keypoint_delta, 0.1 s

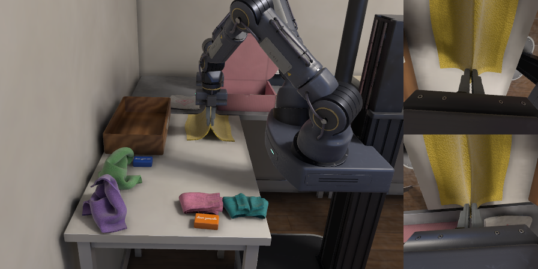R 48 531 1465, 0 100 0, -100 0 -1, 4. L 49 533 1251, 1 100 0, 100 -1 1, 4. Base. Camera 1371, 1 42 91, 100 -3 0

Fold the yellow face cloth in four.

R503479501501499499510499499 L502478501502500499511501499 B500500500
